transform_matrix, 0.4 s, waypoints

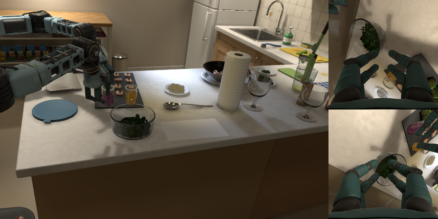R 574 -96 1089, 21 35 -91, 48 77 41, 21, tips 19 -19 131, 19 18 131, -19 18 131, -19 -18 131. L 596 54 1073, 34 -34 -87, -62 62 -49, 21, tips 19 18 131, 19 -18 131, -19 -18 131, -19 18 131. Base. Camera 548 -1076 1570, 24 85 -47, 97 -22 9
right matrix: -0.851 0.479 0.213 0.574 0.524 0.774 0.354 -0.096 0.005 0.413 -0.911 1.089; gripper: 0.021; thumb: 0.019 -0.019 0.131; index: 0.019 0.018 0.131; middle: -0.019 0.018 0.131; ring: -0.019 -0.018 0.131
left matrix: -0.706 -0.619 0.344 0.596 -0.709 0.617 -0.343 0.054 0.000 -0.486 -0.874 1.073; gripper: 0.021; thumb: 0.019 0.018 0.131; index: 0.019 -0.018 0.131; middle: -0.019 -0.018 0.131; ring: -0.019 0.018 0.131
base: 0.000 0.000 0.000

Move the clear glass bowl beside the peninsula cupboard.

right matrix: -0.710 0.579 0.401 0.631 0.704 0.582 0.407 -0.130 0.003 0.571 -0.821 1.026; thumb: 0.019 -0.018 0.131; index: 0.019 0.019 0.131; middle: -0.019 0.019 0.131; ring: -0.019 -0.019 0.131
left matrix: -0.707 -0.577 0.409 0.631 -0.707 0.580 -0.404 0.009 -0.004 -0.575 -0.818 1.026; thumb: 0.019 0.019 0.131; index: 0.019 -0.019 0.131; middle: -0.019 -0.019 0.131; ring: -0.019 0.019 0.131
